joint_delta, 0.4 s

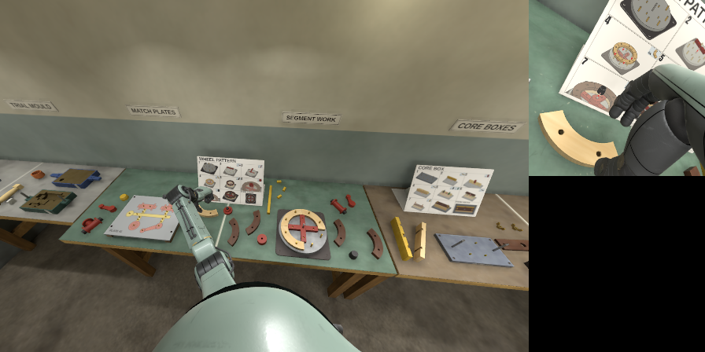R joints -27 32 69 -29 -78 53, 725 229 101, -1 0 -100, 90 -44 0, 57, tips 19 18 149, 31 94 150, 8 94 150, -14 48 80. Torso joints 763. Base. Head -9 45. Camera 110 -12 896, 70 -11 -71, -15 -99 0

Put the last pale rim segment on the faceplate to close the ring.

R469552352461543627501i500500500m500500500r500500500 B500500500
